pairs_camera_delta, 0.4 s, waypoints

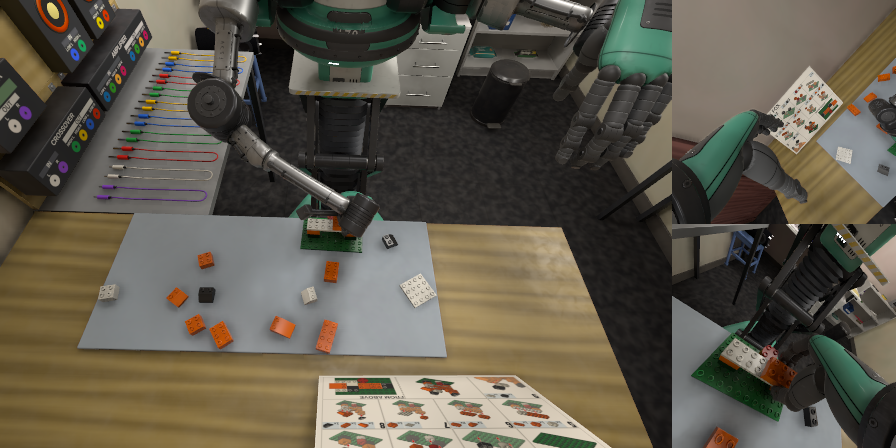R 23 -1 792, -4 53 85, 4 -85 53, 26, tips 15 25 124, 24 66 125, 7 66 124, -10 43 56, -22 41 51. L 280 -125 385, -3 53 85, 28 -81 51, 96, tips 15 12 123, 21 -106 124, 4 -106 125, -13 -107 122, -28 -104 102. Base. Camera 739, 3 -53 -85

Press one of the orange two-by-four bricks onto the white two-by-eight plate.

R: position x=+0 y=+0 z=-1 rotation rx=+0.0 ry=-0.1 rz=+0.0 grip=+6 thumb thumb_x=+0 thumb_y=-4 thumb_z=+0 index index_x=+0 index_y=+4 index_z=+0 middle middle_x=+0 middle_y=+3 middle_z=+0 ring ring_x=+0 ring_y=-1 ring_z=+0 little little_x=+0 little_y=+0 little_z=+0 | L: position x=+0 y=+1 z=+0
